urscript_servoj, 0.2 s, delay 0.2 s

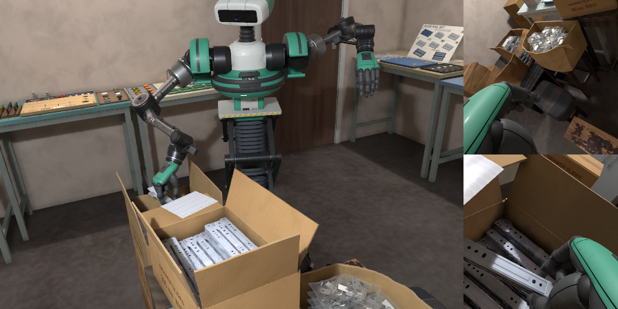R joints 43 52 -54 95 22 -75 100, 559 -323 819, 16 13 -98, 58 -81 -1, 8, tips 15 31 124, 15 65 125, 7 45 63, -10 42 56, -22 42 51. L joints 71 128 -54 134 112 -56 1, 321 398 1109, -1 0 -100, -98 17 1, 96, tips 15 12 123, 21 -106 124, 4 -106 125, -13 -107 122, -28 -104 102. Torso joints 280. Base. Camera 1707 -121 1483, -92 2 -40, 4 100 -5
servoj([0.7510, 0.9029, -0.9428, 1.6557, 0.3903, -1.3158, 1.7469]) # right
rq_move(233) # right
set_thumb([0.015, 0.031, 0.124]) # right
set_index([0.015, 0.065, 0.125]) # right
set_middle([0.007, 0.045, 0.063]) # right
set_ring([-0.010, 0.042, 0.056]) # right
set_little([-0.022, 0.042, 0.051]) # right
servoj([1.2449, 2.2307, -0.9339, 2.3347, 1.9469, -0.9726, 0.0225]) # left
rq_move(0) # left
set_thumb([0.015, 0.012, 0.123]) # left
set_index([0.021, -0.106, 0.124]) # left
set_middle([0.004, -0.106, 0.125]) # left
set_ring([-0.013, -0.107, 0.122]) # left
set_little([-0.028, -0.104, 0.102]) # left
set_torso([0.280])
set_base([0.000, 0.000, 0.0000])

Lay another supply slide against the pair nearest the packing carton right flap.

servoj([0.6695, 1.1248, -0.8853, 1.9109, 0.4709, -1.3530, 1.7987]) # right
rq_move(255) # right
set_thumb([0.020, 0.070, 0.104]) # right
set_index([0.023, 0.026, 0.104]) # right
set_middle([0.007, 0.045, 0.062]) # right
set_ring([-0.010, 0.044, 0.055]) # right
set_little([-0.021, 0.041, 0.051]) # right
servoj([1.2479, 2.2340, -0.9349, 2.3359, 1.9495, -0.9729, 0.0201]) # left
set_base([0.000, 0.000, -0.0001])
